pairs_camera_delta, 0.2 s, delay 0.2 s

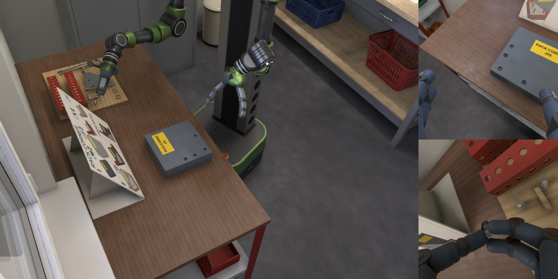R -466 -190 1681, -36 89 29, -14 -36 92, 0, tips 0 -9 129, 12 8 131, -12 5 129. L 59 -120 1477, -29 94 17, -85 -34 40, 126, tips 0 75 145, 12 -74 147, -12 -74 147. Base. Camera 1229, 4 -67 -74

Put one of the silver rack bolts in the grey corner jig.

R: position x=+2 y=+2 z=-2 rotation rx=+0.2 ry=-0.1 rz=+0.1 thumb thumb_x=+0 thumb_y=+2 thumb_z=-1 index index_x=+0 index_y=-4 index_z=-3 middle middle_x=+0 middle_y=+0 middle_z=+0 | L: position x=+2 y=+3 z=-1 rotation rx=+0.1 ry=-0.1 rz=+0.2 | base forward=+19 left=+106 turn_left=+0.1
